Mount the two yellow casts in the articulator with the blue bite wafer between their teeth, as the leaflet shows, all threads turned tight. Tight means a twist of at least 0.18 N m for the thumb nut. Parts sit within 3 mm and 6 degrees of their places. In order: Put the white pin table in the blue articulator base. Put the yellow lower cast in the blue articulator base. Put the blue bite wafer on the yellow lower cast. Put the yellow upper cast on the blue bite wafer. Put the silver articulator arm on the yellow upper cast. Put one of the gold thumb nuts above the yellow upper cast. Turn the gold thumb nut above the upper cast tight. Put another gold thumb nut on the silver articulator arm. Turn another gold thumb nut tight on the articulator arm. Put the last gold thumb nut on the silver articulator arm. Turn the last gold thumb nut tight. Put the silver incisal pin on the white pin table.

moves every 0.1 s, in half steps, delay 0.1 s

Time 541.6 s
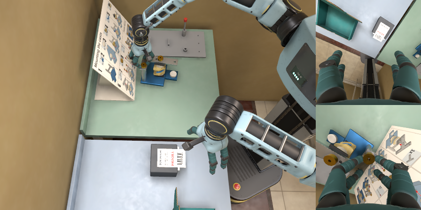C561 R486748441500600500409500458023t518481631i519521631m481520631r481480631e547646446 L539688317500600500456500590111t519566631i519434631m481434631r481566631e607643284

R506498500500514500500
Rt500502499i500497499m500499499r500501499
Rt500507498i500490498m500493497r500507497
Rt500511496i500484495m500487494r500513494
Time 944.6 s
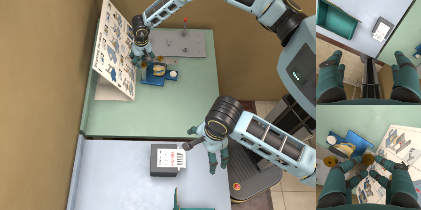C561 R486749441500600500410500456029t519478631i519523631m481512628r481490627e547647449 L539688317500600500456500590111t519566631i519434631m481434631r481566631e607643284

Rt500499500m500508502r500490502
Rm500509503r500489503
Rm500508502
Rt500499500r500494502
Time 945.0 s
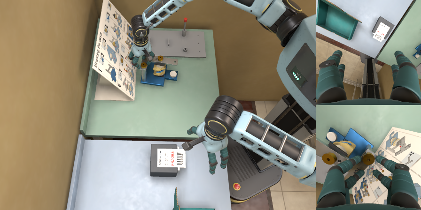C561 R485749441500600500413500451030t519477631i519524631m481519630r481481630e547648449 L539688317500600500456500590111t519566631i519434631m481434631r481566631e607643284

Rm500503501
Rm500502501
hold
Rt500505500i500494500m500496500r500505500
R504496499500502500500m500495500r500505500
R504496499500506500500i500494500m500495500
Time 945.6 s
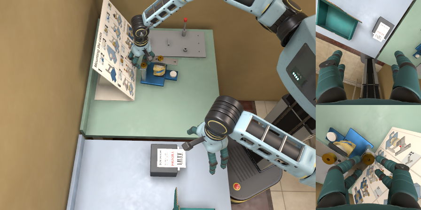C561 R485749441500600500413500451030t519477631i519523631m481523631r481478631e547648449 L539688317500600500456500590111t519566631i519434631m481434631r481566631e607643284

R506496500500516500500t500505500i500499500m500495500r500505500
R508496500500524500500t499500500m500495500r500504500
R506496500500520500500t500504498i500492497m500495498r500505498
R504498499500512500500t500507497i500485495m500490496r500510496
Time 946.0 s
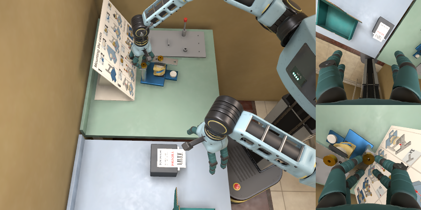C561 R486748441500600500408500460023t518481631i519521632m481516631r481484631e547647448 L539688317500600500456500590111t519566631i519434631m481434631r481566631e607643284

R504498499t500511496i500481493m500487494r500513494
hold
Rt500511496r500507497
hold
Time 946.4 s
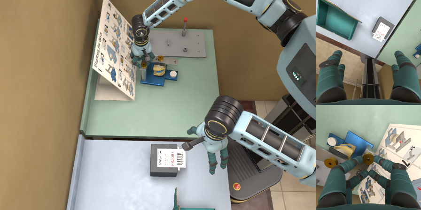C561 R486749441500600500407500463020t518482630i519518631m481507627r481494627e547647448 L538688317500600500456500590111t519566631i519434631m481434631r481566631e607643284

Rt500511497
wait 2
R504498499499498502500t500505498i500491497m500498499r500502499
R502498499499496502500t500500499i500499500m500499500r500500499
R502498499500488500500t500498500i500502500m500502500r500498500
R501498498500482500500t500496500i500504500m500504500r500496500
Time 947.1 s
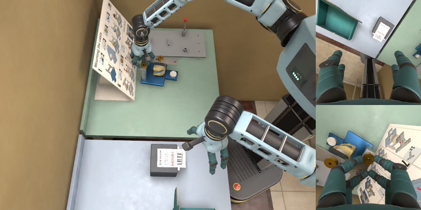C561 R486749441500600500408500460022t518481630i519520631m481507627r481493627e547647448 L539688317500600500456500590111t519566631i519434631m481434631r481566631e608643284

R501498496500480500500t500496500i500504499m500505500r500496500
R501496496500482500500i500503500
Rt500499500i500502500m500508502r500492502
R502496499m500509503r500490503
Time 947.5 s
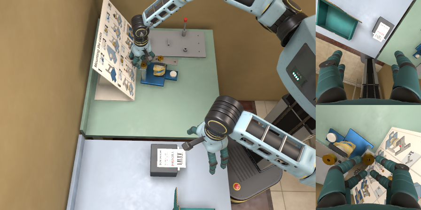C561 R486749441500600500413500451030t518477630i519523631m481512627r481489627e547648449 L538688317500600500456500590111t519566631i519434631m481434631r481566631e607643284

Rt500499500m500510503r500490503
Rr500492503
Rm500505502r500495502
Rt500500501m500503501
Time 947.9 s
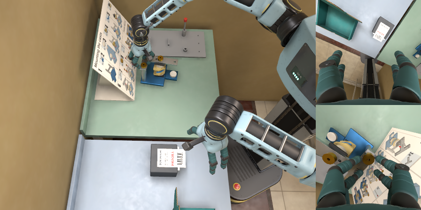C561 R485748441500600500413500450031t518476631i519524631m481522631r481478631e547648449 L539688317500600500456500590111t519566631i519434631m481434631r481566631e607643284

Rr500498501
Rt500505500i500495500m500496500r500504500
R504498499502502501500t500505500r500505500
R504498501502506501500t500505500i500495500
R506498502500516500500t500505500i500498500m500496500r500505500
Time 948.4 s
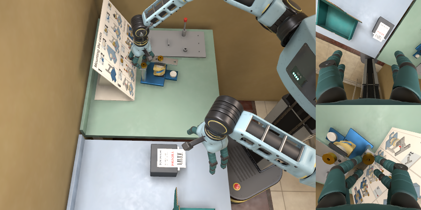C561 R485749441500600500413500451024t518480631i519521631m481520631r481481631e547648448 L539688317500600500456500590111t519566631i519434631m481434631r481566631e607643284

R508498502499524502500t500499500i500500499m500496500r500504500
R506498500499522502500t500502499i500498499m500499500r500501500
R506498500500514500500t500505498i500491497m500495498r500505498
Rt500510497i500485496m500490496r500511496
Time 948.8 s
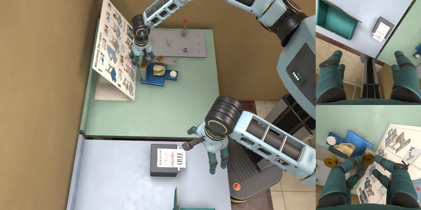C561 R486749441500600500407500462022t518481631i519520631m481516631r481484631e547647448 L539688317500600500456500590111t519566631i519434631m481434631r481566631e607643284

R504498499t500512496i500482494m500486494r500514494
hold
Rt500512496i500483494m500493497r500507497
hold
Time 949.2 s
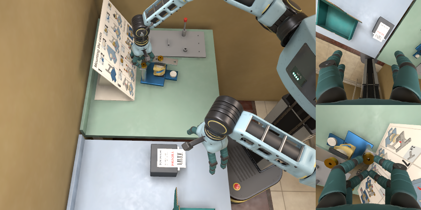C561 R486749441500600500407500463019t518483631i519519631m481507627r481494627e547647448 L539688317500600500456500590111t519566631i519434631m481434631r481566631e607643284

hold
R502498499500498500500t500506498i500491497m500498499r500502499
R502498499500494500500t500499500i500499500m500500499r500499500
R502498499500488500500t500497500i500502500m500502500r500498500
R501498498500484500500t500496500i500504500m500504500r500496500
R501498498500482500500t500495500i500506500m500509502r500490502
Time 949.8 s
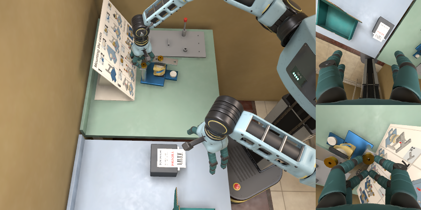C561 R486749441500600500409500459024t518480631i519520631m481508627r481493627e547647448 L539688317500600500456500590111t519566631i519434631m481434631r481566631e607643284

R501498496501482502500i500506500m500511503r500487503
Rt500498500i500502500m500511503r500488503
Rm500508503r500491502
R504496499500498500500m500506502
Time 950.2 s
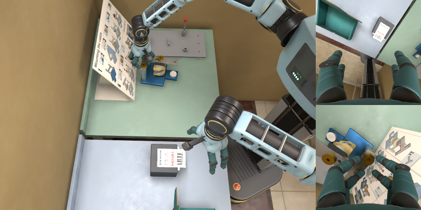C561 R485749441499600500413500451033t518476631i519525631m481519629r481481630e547647448 L539688317500600500456500590111t519566631i519434631m481434631r481566631e607643284

Rr500497501
Ri500499500r500498501
hold
R502498499
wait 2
R504498499500502500500t500505500i500495500m500495500r500506500
